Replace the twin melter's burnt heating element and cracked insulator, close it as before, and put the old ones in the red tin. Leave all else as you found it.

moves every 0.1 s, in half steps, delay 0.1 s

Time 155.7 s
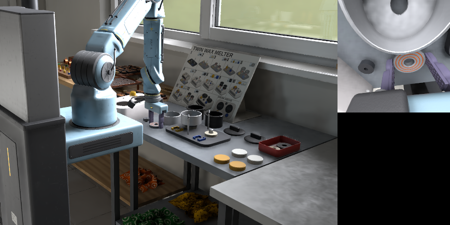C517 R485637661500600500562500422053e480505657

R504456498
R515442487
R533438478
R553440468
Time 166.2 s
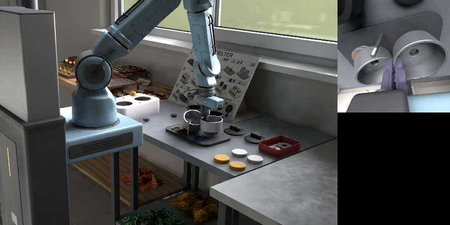C517 R534622631500600500563500422003e511497607

R496500496500488498500
R494500494500476500500
R494502492500472500500
R494504490498470500500
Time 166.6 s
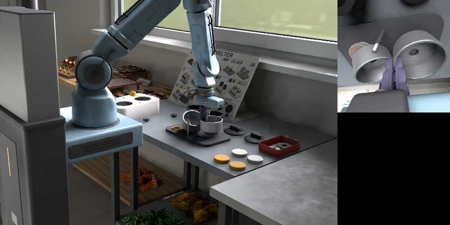C517 R533623630500600500571500430003e511497607

R494504492498476500500
R496506496500488500500
hold
hold
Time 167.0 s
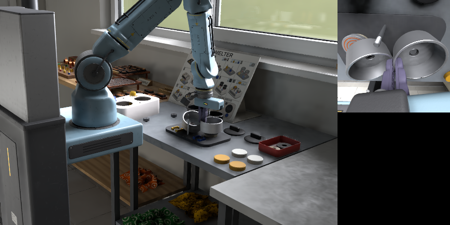C517 R532624629500600500580500441003e511497606

hold
R500502502500500500510
R500502502500500500506
R500500500
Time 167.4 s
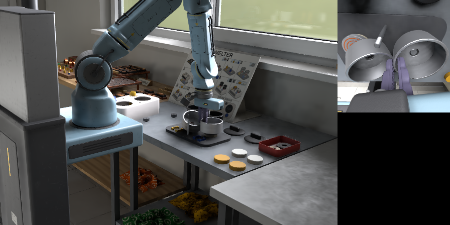C517 R532624629500600500580500441016e512497606

hold
hold
hold
R500494500
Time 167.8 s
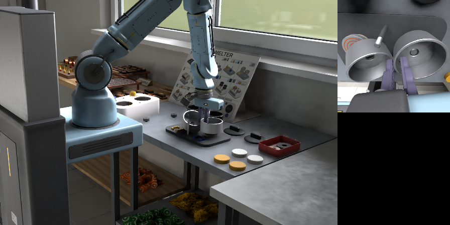C517 R532624629500600500580500441012e511497606

R498484502
R496470502
R498458500
R496458502504502502504
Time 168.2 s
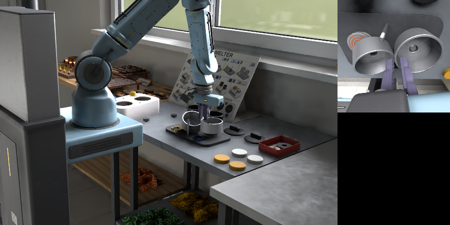C517 R532619630500600500580500440012e509495605

R490466508512506505500
R481478517520510509500
R469484523527514513500
R463490528531516513500
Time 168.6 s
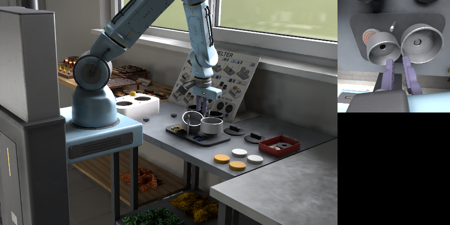C517 R528612633495599514576513436016e507491592

R461498532531516513500
R461504532531516515500
R467506526529516515500
R479504517522512509500
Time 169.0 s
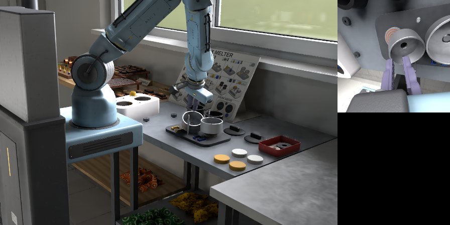C517 R521612639489594533567532433016e511494583

R490502508512506503500
R498502504504502502500
hold
R500500500
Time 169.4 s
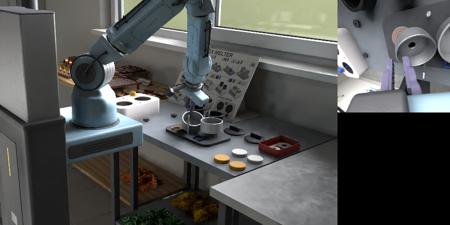C517 R519613641488590541563539432016e514498577

R496508502
R492524508502500496500
R493534514
R495532514500500498500
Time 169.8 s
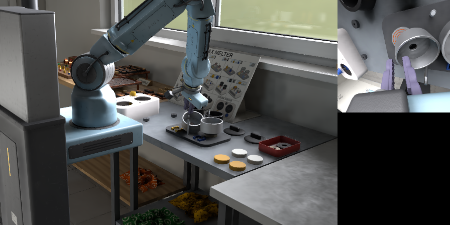C517 R518617642489590542563539433016e517500580

R499526512
R498518508
R500512504
R502506498
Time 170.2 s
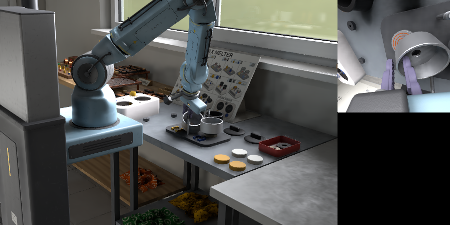C517 R517621644490590542563538433016e519503585

R504504498
R502500498
hold
hold
R500500500500500500484
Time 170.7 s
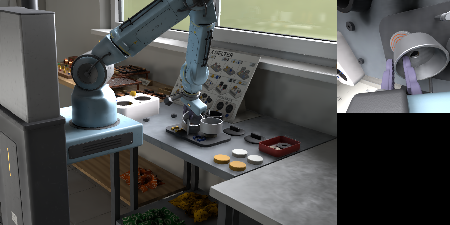C517 R518622644490590542563538433016e519504584

hold
hold
hold
hold
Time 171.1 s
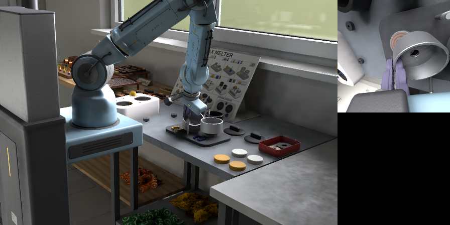C517 R518622644490590541563538433004e519504584

hold
hold
hold
R500496506494500498500
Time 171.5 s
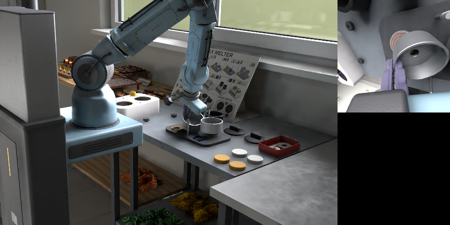C517 R518622644490590541563538433003e519503584

R499492514488500497500
R497490520482502495500
R497488520476502493500
R495492524470502493500
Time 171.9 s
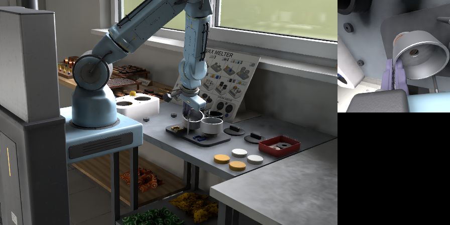C517 R517620646492594532563529429003e515499594

R495498526470502493500e445478611
R497504524470504491500e449490604
R499510518470504491500e451500600
R499510514476502493500
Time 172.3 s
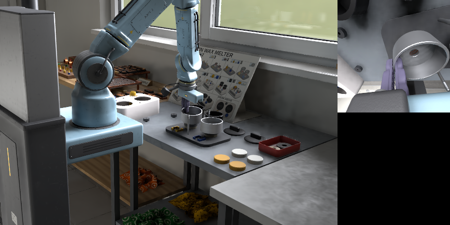C517 R517621652498600508563507422003e501494622

R498508508484500497500
R500504502
hold
hold
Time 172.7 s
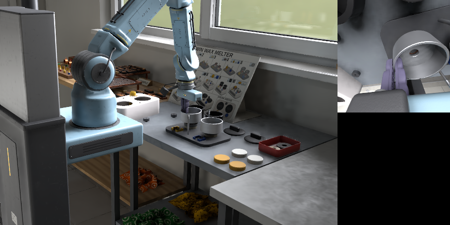C517 R517622653500600500563500422003e499495628

hold
R498500500496500500500
R498502500492500506500
R500506502490500510500
R502510500
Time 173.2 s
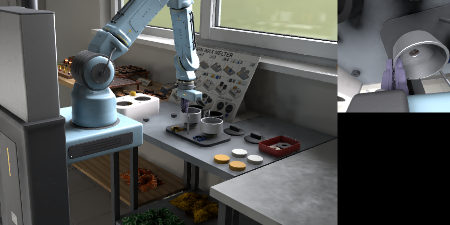C517 R517622653497600497563500422003e499496629

R498510500
R498510500
hold
hold
